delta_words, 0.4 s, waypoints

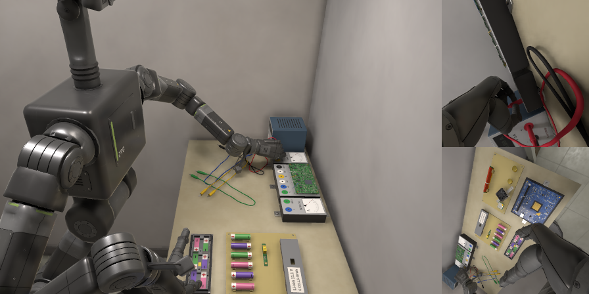R -59 584 501, 34 29 90, 17 92 -36, 96, tips 15 -12 123, 21 106 124, 4 106 125, -13 107 122, -28 104 102. L 246 778 1250, 48 34 80, -85 -1 52, 0, tips 18 -37 106, 19 -56 108, 6 -45 63, -10 -43 56, -22 -42 51. Base. Camera 835, 0 52 85, 100 -1 0

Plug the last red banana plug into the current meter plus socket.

R right 0 L right 1 up 2 tipaway 0 open 2t500503500i500497500m500500501r500501500l501500500 B500500500
